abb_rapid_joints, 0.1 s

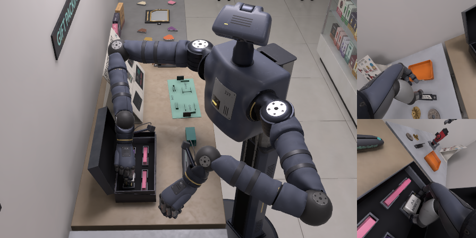R joints 88 45 -116 113 -117 30 -172, 475 -97 911, 13 -6 -99, 35 94 -1, 28, tips 15 17 124, 15 76 125, 7 45 62, -10 42 56, -22 42 51. L joints 71 68 -64 129 60 -79 55, 479 249 1081, 0 0 -100, -100 9 0, 10, tips 15 -29 124, 15 -65 125, 6 -43 74, -10 -40 66, -21 -40 60. Torso joints 755. Base. Camera 882 933 2112, -40 -65 -64, -85 52 1
T_ROB_R: MoveAbsJ [88.0,45.2,-115.6,112.7,-116.7,30.2,-171.6], vmax, fine, tool0;
T_ROB_R: g_MoveTo 28.2;
T_ROB_R: Set_thumb [14.9,17.3,123.9];
T_ROB_R: Set_index [15.3,75.7,125.5];
T_ROB_R: Set_middle [6.8,45.3,62.3];
T_ROB_R: Set_ring [-9.9,42.4,55.9];
T_ROB_R: Set_little [-21.9,42.1,50.9];
T_ROB_L: MoveAbsJ [71.2,68.4,-64.2,129.3,60.0,-78.6,54.6], vmax, fine, tool0;
T_ROB_L: g_MoveTo 10.1;
T_ROB_L: Set_thumb [15.3,-29.1,123.9];
T_ROB_L: Set_index [15.1,-65.0,125.2];
T_ROB_L: Set_middle [6.3,-43.4,73.9];
T_ROB_L: Set_ring [-9.6,-39.9,65.9];
T_ROB_L: Set_little [-21.0,-39.5,59.6];
Set_torso [755.2];
Set_base [0.0,0.0,0.0];

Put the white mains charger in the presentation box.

T_ROB_R: MoveAbsJ [87.8,45.3,-115.5,112.8,-117.1,30.2,-171.3], vmax, fine, tool0;
T_ROB_R: g_MoveTo 12.9;
T_ROB_R: Set_thumb [16.0,32.2,121.5];
T_ROB_R: Set_index [17.1,61.9,122.3];
T_ROB_R: Set_middle [6.7,44.5,63.1];
T_ROB_R: Set_ring [-10.0,42.6,55.6];
T_ROB_R: Set_little [-21.1,41.3,50.7];
T_ROB_L: g_MoveTo 10.2;
T_ROB_L: Set_thumb [15.5,-29.6,124.0];
T_ROB_L: Set_index [14.9,-64.1,125.1];
T_ROB_L: Set_middle [6.2,-43.6,74.1];
T_ROB_L: Set_ring [-9.7,-39.8,65.8];
T_ROB_L: Set_little [-21.7,-39.6,58.9];
Set_base [-0.2,0.0,0.0];
